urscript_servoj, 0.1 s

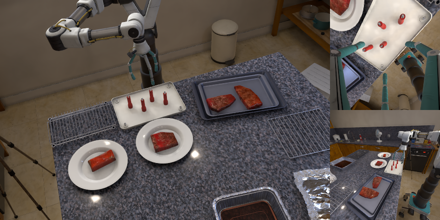R joints 87 38 -83 119 -99 91 65, 418 -42 148, 17 6 -98, -95 -27 -18, 129, tips 0 -70 200, 61 36 200, -61 36 200. Torso joints 449. Base. Camera 1707 -80 1258, -68 6 -73, 16 98 -7
servoj([1.5187, 0.6576, -1.4428, 2.0775, -1.7237, 1.5875, 1.1310])
rq_move(67)
set_thumb([0.000, -0.070, 0.200])
set_index([0.061, 0.036, 0.200])
set_middle([-0.061, 0.036, 0.200])
set_torso([0.449])
set_base([0.000, 0.000, 0.0000])

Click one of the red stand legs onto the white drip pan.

servoj([1.5048, 0.6312, -1.4564, 2.0101, -1.7095, 1.5928, 1.0907])
rq_move(95)
set_thumb([0.000, -0.059, 0.200])
set_index([0.052, 0.030, 0.200])
set_middle([-0.052, 0.030, 0.200])
